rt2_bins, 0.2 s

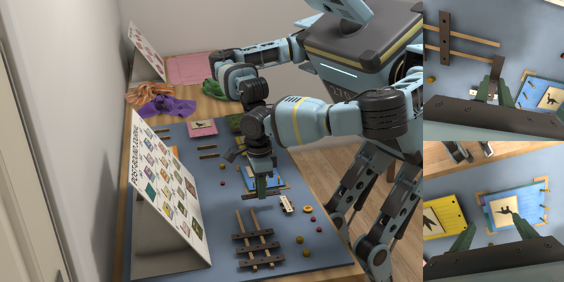R 437 -53 70, 0 1 -100, 30 95 1, 80. L 545 146 65, 1 1 -100, -30 -95 -1, 19. Base. Camera 1072 1084 763, -35 -83 -44, -90 43 -9

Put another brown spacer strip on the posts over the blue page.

0 116 99 132 128 128 128 70 116 119 128 128 128 128 231 128 128 128
